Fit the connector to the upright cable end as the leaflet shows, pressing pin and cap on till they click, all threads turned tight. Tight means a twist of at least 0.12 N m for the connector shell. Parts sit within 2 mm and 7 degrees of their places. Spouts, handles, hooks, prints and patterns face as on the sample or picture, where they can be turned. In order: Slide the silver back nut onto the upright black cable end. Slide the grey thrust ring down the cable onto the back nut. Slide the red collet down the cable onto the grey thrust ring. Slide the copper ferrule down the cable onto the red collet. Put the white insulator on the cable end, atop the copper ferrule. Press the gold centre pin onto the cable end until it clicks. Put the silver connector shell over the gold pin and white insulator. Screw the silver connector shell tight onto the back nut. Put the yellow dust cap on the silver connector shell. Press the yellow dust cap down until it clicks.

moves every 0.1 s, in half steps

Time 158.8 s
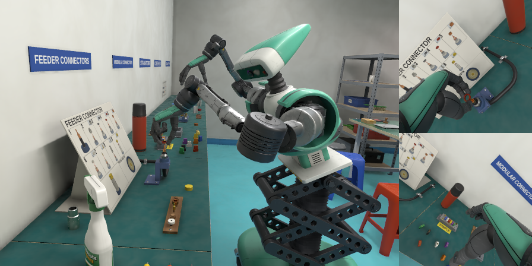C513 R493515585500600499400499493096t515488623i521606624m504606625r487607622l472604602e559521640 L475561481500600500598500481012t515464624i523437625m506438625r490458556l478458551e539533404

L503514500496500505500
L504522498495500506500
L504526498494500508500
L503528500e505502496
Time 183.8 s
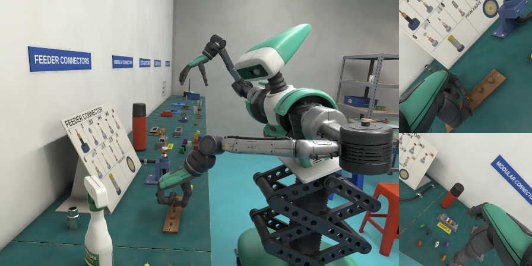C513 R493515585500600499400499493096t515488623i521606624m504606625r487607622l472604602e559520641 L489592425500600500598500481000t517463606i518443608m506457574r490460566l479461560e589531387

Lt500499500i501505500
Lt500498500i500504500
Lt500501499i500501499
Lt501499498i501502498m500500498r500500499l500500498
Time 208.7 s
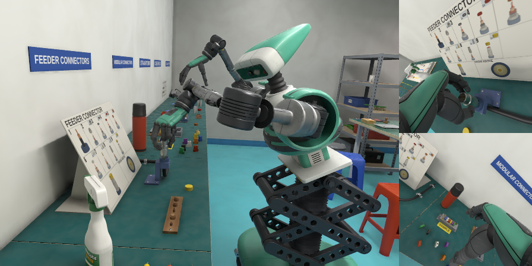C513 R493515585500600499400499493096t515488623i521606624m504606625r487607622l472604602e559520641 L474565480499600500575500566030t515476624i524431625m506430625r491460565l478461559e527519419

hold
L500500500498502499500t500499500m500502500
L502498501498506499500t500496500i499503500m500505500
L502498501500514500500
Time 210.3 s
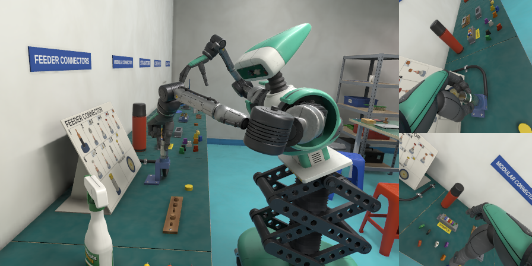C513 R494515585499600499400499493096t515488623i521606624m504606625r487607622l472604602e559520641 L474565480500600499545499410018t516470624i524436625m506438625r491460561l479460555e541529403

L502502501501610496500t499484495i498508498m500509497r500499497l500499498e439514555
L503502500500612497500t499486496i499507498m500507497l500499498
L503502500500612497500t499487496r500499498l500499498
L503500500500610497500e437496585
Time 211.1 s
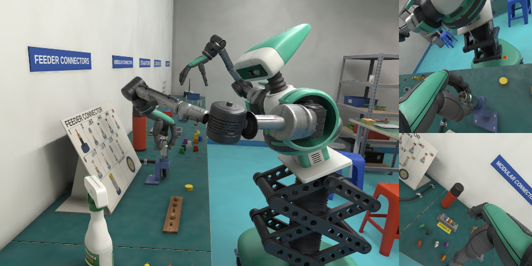C513 R493515585500600499400499493096t515488623i521606624m504606625r487607622l472604602e559520641 L474565480500600500420500440019t514471624i524436625m507437625r490458556l478458551e521530428

L501500498500500500500
Lt502481494
hold
Lt502484495i499507498m500508497
L500498500499496502500t501494498i500503499m500503499
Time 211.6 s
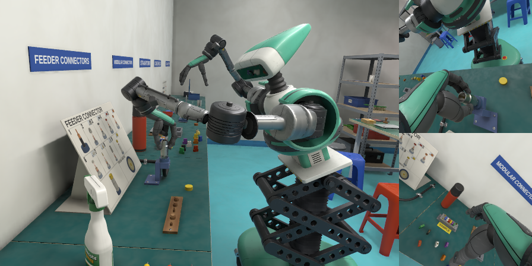C513 R493515585500600499400499493096t515488623i521606624m504606625r487607622l472604602e559520641 L474565480500600500420500440019t514471624i523436625m506437625r490457556l478458551e520530428

L500498500499488502500t500501500i500499500m500499500
L501500498499454502500t500501500i500499500e523500460
L501500498502416501500t500501500i500498500m500498500
L501500498502392501500t500502500i500498500m500498500e560504413
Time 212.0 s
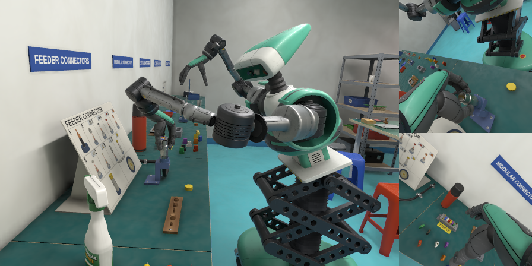C513 R493515585500600499400499493096t515488623i521606624m504606625r487607622l472604602e559520641 L474565480500600499450500413023t514473624i524434625m506435625r490457556l478458551e525531421

L500500497500386503500t500503500i500497500m500497500
L500500500500386503500
L500500500502388504500m500498500e570488433
L500500500502388504500r500501501l500500501
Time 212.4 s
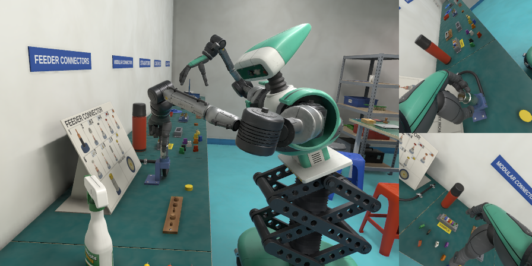C513 R493515585500600499400500493096t515488623i521606624m504606625r487607622l472604602e559520641 L474565480500600499527499404029t514475624i524432625m506432625r490457556l478458551e538530405

L500498500502390504500t501500500m500499500r500502504l501502503
L502498501502392504500r500501504
L502498501502392504500i500499500r500501503l501503504e512476494
L502498501500390503500r500501505l500501505
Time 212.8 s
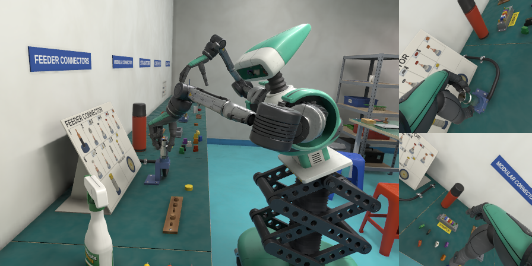C513 R494515585500600499400499493096t515488623i521606624m504606625r487607622l472604602e559520641 L475565480501600500586499449029t515475624i524431625m506431625r490459560l479461555e545525400

L500496500500388503500m501499500r500501505
L499494502501388506500r500501505e453470542
L500496503499388504500r500500502l500500502
L500496503500386503500r500500502e431470576
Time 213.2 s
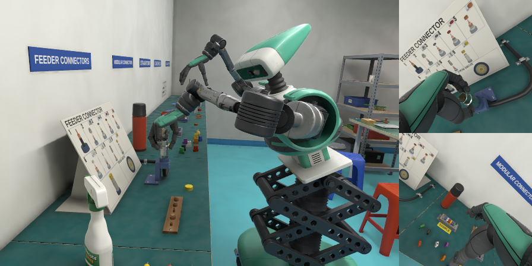C513 R494515585499600499400499493096t515488623i521606624m504606625r487607622l472604602e559520640 L475565480500600501597500524030t515475624i524431625m507431625r490460565l478461559e537520407

L503500502499388502500e433470583
L502498501499418502500
L503498500497462500500
L501500498498490499500
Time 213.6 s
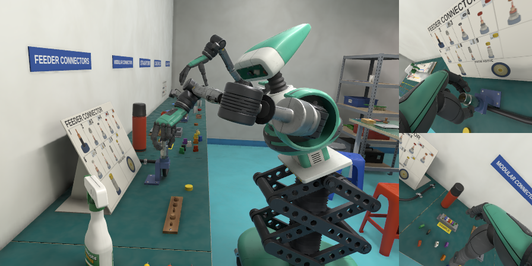C513 R493515585500600499400500493096t515488623i521606624m504606625r487607622l472604602e559520641 L474565480499600500575501566030t515475624i524431625m507430625r490460566l478461560e528516419

hold
L502500501m500501500
L502500501498502499500t500496500i500504500m500505500
L502500501500506500500
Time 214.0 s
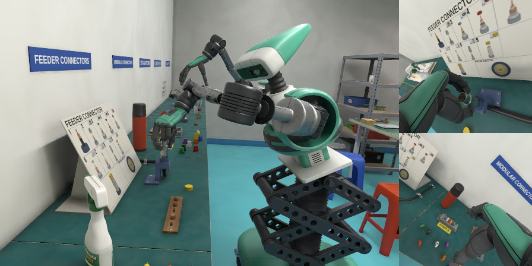C513 R493515585500600499400499493096t515488623i521606624m504606625r487607622l472604602e559520641 L475565481500600499576501565026t515474624i524433625m507433625r490460566l478461560e527516420

L500500500500512500500t500496500i500504500m500505500
L500500500501518498500t500501500i500504500m500504500e511498486
L500500500500546497500t501490497i499504499m499505498r500500499l501500499
L500500497500580497500t502477492i499509497m499510495r500500497l501500497e549506442
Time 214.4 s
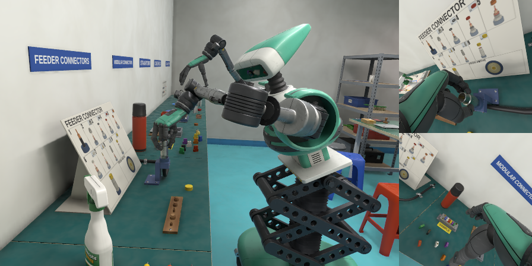C513 R493516585500600499400499493096t515488623i521606624m504606625r487607622l472604602e559521641 L475565481501600500589500545020t515472624i523436625m506437625r490460566l479461559e530517416

L500500497500602497500t503468487i498513495m499513493
L500500497500608497500t503467487i498514495m500514494r500500497
L500502497501610498500t503465484i498516494m500515493r500500497l501499497
L500502497501610498500t503466485e548524459
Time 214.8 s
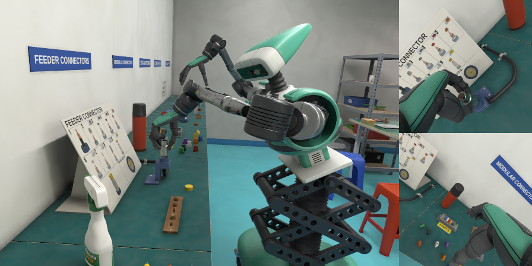C513 R494515585499600499400499493096t515488623i521606624m504606625r487607622l472604602e559520641 L475565481500600499596499471018t516470623i524437625m507437624r490460562l479461556e542521403

L500502497501610498500t502469487i498514495m499514494r500500497
L498502499500608497500t501473489i497512496m499513495r500500497l500500498
L500502500501608496500t501476491i497510496m499511495l500500498
L500502500501608496500t501478492i498509497m499510496r499499497l500500498
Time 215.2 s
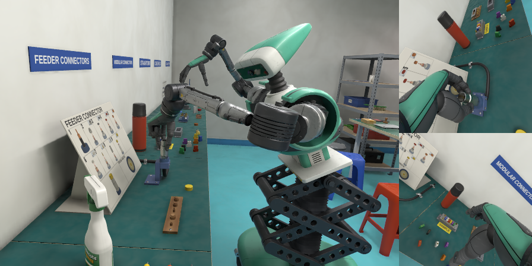C513 R494515585499600499400499493096t515488623i521606624m504606625r487607622l472604602e559520641 L474565480500600499550499413018t516470624i523436624m507437625r491460559l479460553e544526401

L500502500502610497500t500480493m499509496l500499498e451520536
L500502500501612496500t500481493i499509497
L500502500501612496500t500480493r500499499l500499499
L502500501500610497500t500478493i498511497m500510496r500499499l500499499e431504576
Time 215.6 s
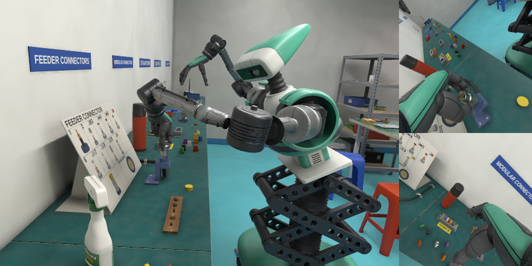C513 R494515585499600499400499493096t515488623i521606624m504606625r487607622l472604602e559521640 L474565480499600500484500401018t516470623i524436625m506437624r490459557l479459551e533530410

L502500501500610497500t500477492m500511496
L502500501498610496500t500476491i498512496r500499499
L502500501498584496500m500512495r500498499e456492572
L502498501498542496500t500477491
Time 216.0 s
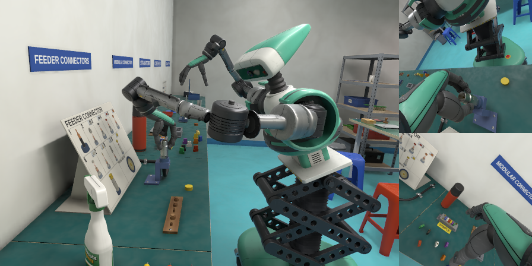C513 R493516585500600499400499493096t515488623i521606624m504606625r487607622l472604602e559521640 L474565480500600501424500436018t515470624i523436625m506437624r490458556l478458551e522529426

L503498500498512499500
Lt500481493i499509497m499509496
Lt499486496i499506499m499506498
L500500500498498499500t500493498i499503499m500503499
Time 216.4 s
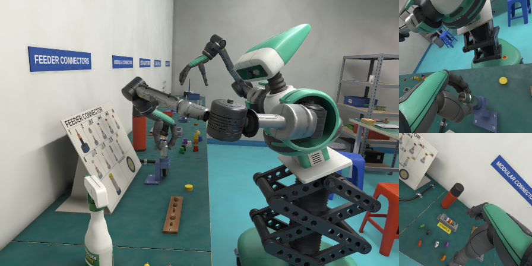C513 R493515585499600499400499493096t515488623i521606624m504606625r487607622l472604602e559521640 L474565480500600500420500440019t514470624i524436625m506437625r490457556l478458551e521528427

L500498500500494500500t501500500i499500500m501500500
L500500500499466502500t501501500i500499500m501499500
L501500498499426502500t500501500i500498500m500499500
L501500498500398503500t500501500i500498500m500498500e555504416
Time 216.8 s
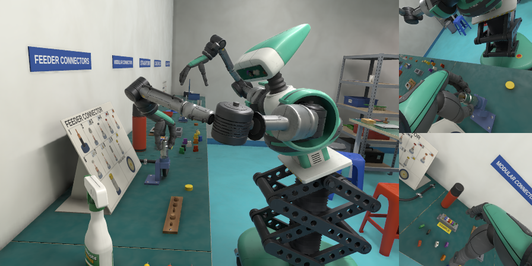C513 R493515585500600499400499493096t515488623i521606624m504606625r487607622l472604602e559521640 L474565480500600499445499416023t514473624i523434625m507434625r490457556l478458551e524529422

L501500498503388502500t500502500i500497500m500498500
L501500498503386502500m500498500e569492421
L501502498500386503500i500499500
L500500500500388503500t500501500m500499500r500502504l500501503
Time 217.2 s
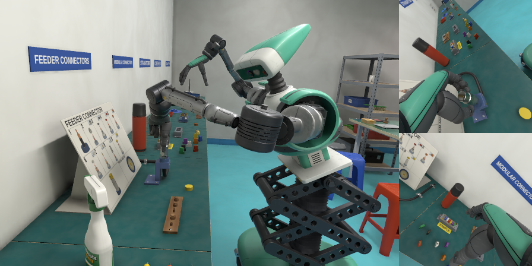C513 R493515585500600499400499493096t515488623i521606624m504606625r487607622l472604602e559521640 L474565480500600499512499401027t515474624i523432625m507432625r490457556l478458551e537528406

L500498500502390504500t500501500m500499500e552480461
L500498500502394504500i500499500r500502507l501502506
L502498501502396504500m500499500r500500504l500501504
L502498501500396503500r500500504l500500503e500474503
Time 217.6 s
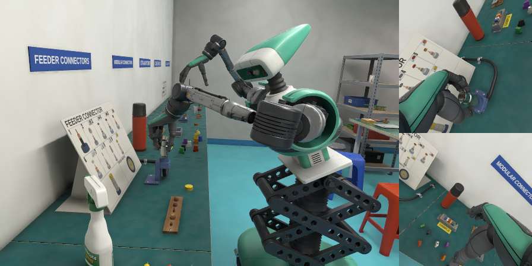C513 R494515585500600499400499493096t515488623i521606624m504606625r487607622l472604602e559521640 L474565480500600500582500443029t514475624i523431625m507431625r490459562l478460556e545524400

L500498500500390503500l500500502
L500496500500388503500r500500502
L500496503500386503500r500500502l500500502e445464554
L500496503499386504500l500500501
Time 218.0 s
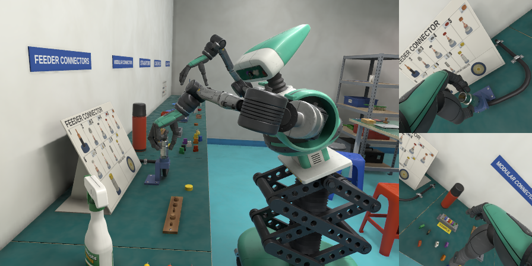C513 R493515585500600499400499493096t515488623i521606624m504606625r487607622l472604602e559521640 L475565480501600501600499507029t514475624i523431625m507431625r490459565l478460558e539518406

L502496501499386504500r500501501l501500501
L502500501499404502500r500501501e442484574
L500500500498444499500
hold
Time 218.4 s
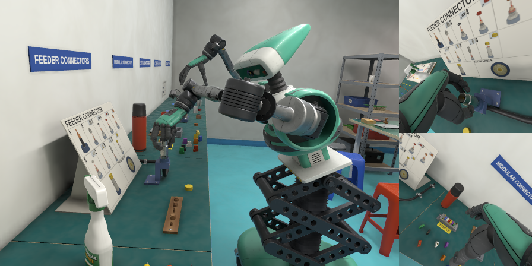C513 R493515585500600499400500493096t515488623i521606624m504606625r487607622l472604602e559520640 L474565480500600500575500566029t515475624i523431625m507431625r490460566l479460559e528514419

L503500500
hold
L502500501500502500500t500497500i500503500m499504500
L502500501500504500500
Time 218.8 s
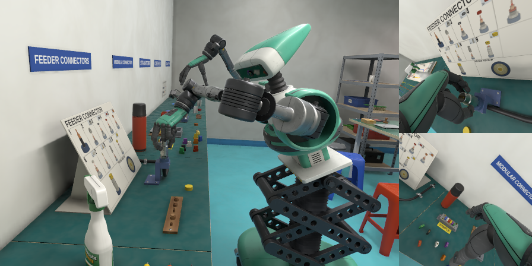C513 R493515585500600499400499493096t515488623i521606624m504606625r487607622l472604602e559520641 L475566481500600500576500565026t515474624i523432625m506433625r490460566l479460559e528514420

L500500500500508500500t500497500m500504500
L500498500500514500500t500497500i500503500m500504500
L500500500500532500500t500502500i500503500
L500500497500566497500i500503500m500499500
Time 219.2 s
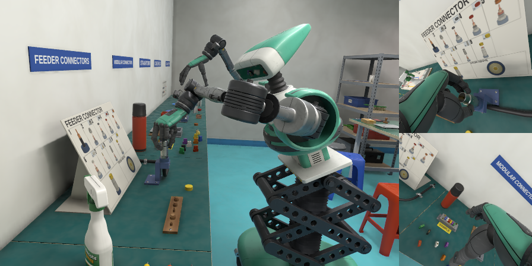C513 R493515585500600499400499493096t515488623i521606624m504606625r487607622l472604602e559520641 L475566481500600500586500551023t515474624i523436625m506436625r490460566l479460559e530515417

L500502497500596497500t501488497i500504499m500505498r500500499e558520429
L500502497500608497500t503471490i498511496m499512494r500500497l500500498
L501502498500610497500t505459481i497518493m499519491
L500502497500610497500t504462482r500500497l500500497e553524452
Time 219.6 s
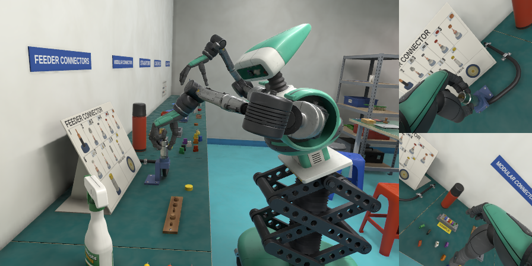C513 R494515585499600499400499493096t515488623i521606624m504606625r487607622l472604602e559520641 L475565481501600499598499478018t516470623i523436625m506438624r490460564l479460557e541520404

L500502497501610498500t503464483i498519493r500500497
L498502499502608497500t503466485i498518493m500517492l501499498
L498502499501606496500t502470488i498516494m500515493r500500497l501499498
L500502500501608496500t501473490i498512496m499513495r500500497l500499498
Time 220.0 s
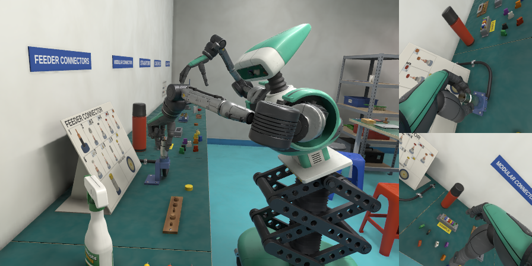C513 R494515585499600499400499493096t515488623i521606624m504606625r487607622l472604602e559520641 L474565480500600499556499417018t516470624i523436625m507438624r490460560l479460555e545525401

L502502501501610496500t500477492i499510497m498511496l500500498e457520530
L503502500501612496500t500480493m499510496r500499497l500500498
L502502501501612496500t499482494i499510497m500509496l500500498
L502502501501612496500t499483495m500509497e432508571
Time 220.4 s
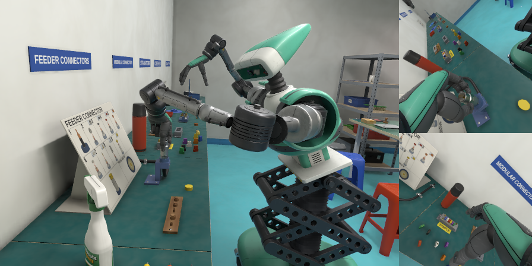C513 R493515585499600499400499493096t515488623i521606624m504606625r487607622l472604602e559520641 L474565480500600500482500402018t516470624i524436625m506437624r491459557l479459552e534529409

L502500501500610497500t499482494r499499499l500499499
L502500501500610497500t500480494l500499499
L502500501498598496500m500510496r499499499e448494583
L502500501497558498500r500499499
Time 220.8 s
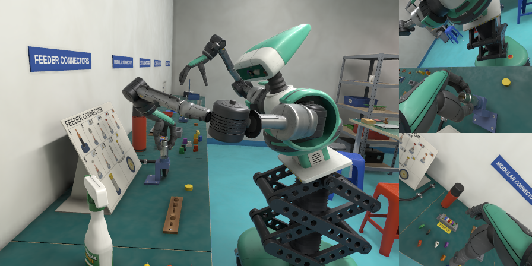C513 R493516585500600499400499493096t515488623i521606624m504606625r487607622l472604602e559520640 L474566480500600501422500437019t515471624i524437625m506438625r490458556l478458551e522529425

L500498500498522499500r500498499
Lt501481494
Lt500487496i499506498m500506498
L500500500497498500500t500492498i499504499m500504499
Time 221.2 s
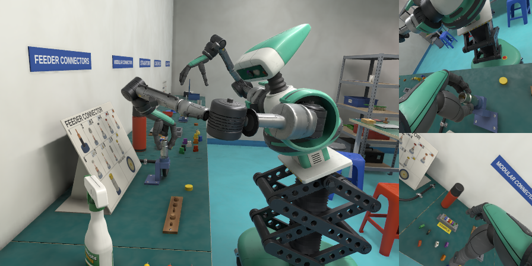C513 R494515585499600499400499493096t515488623i521606624m504606625r487607622l472604602e559521640 L474565480500600500420501440019t515471624i524437625m506437625r490457556l478458551e521528428

L500500500499494502500t500498500i500501500m500501500r500501500
L501500498499480502500t500501500i500499500m500499500
L501500498502442501500t500501500i500499500
L501502498502408501500t500501500i500498500m500498500e546502425
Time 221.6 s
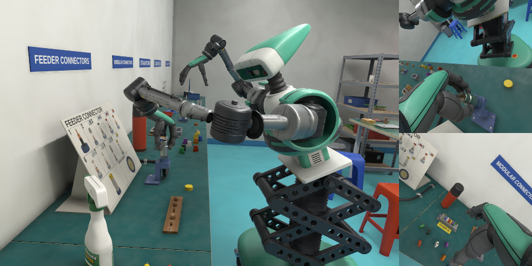C513 R493515585500600499400499493096t515488623i521606624m504606625r487607622l472604602e559521640 L474566480500600500439500421023t514473624i524435625m506436625r490458556l478458551e523529423

L500500497500390503500t500502500i500497500m500498500
L501498498500386503500t500503500i500496500m500497500
L500498500500386503500i500498500m500498499e572490427
L500500500503388502500
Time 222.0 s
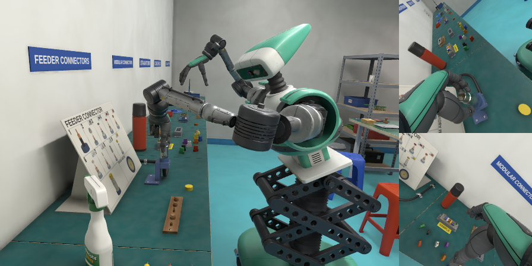C513 R493515585500600499400499493096t515488623i521606624m504606625r487607622l472604602e559521641 L474566480500600498514498401029t514476624i524432625m506433625r490458556l478458551e536528407

L501498498502390504500t501500500m500498500r500501502l500501501
L503498500502392504500t501500500r500502506l501502505
L502498501502394504500i500499500r500501505l500502504e529468484
L499498502502396504500
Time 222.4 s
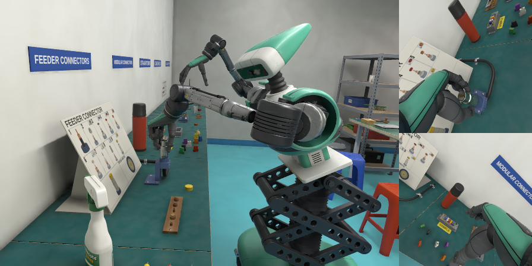C513 R493515585500600499400500493096t515488623i521606624m504606625r487607622l472604602e559520641 L474566480501600499572499430029t515476624i524432625m506431625r490459561l479460555e545523400

L500496500500394503500r500500502l500500502
L502498501500388503500r500500502
L500496503499386504500e448472546
L500498503499386504500r500500502l500500502e438464563
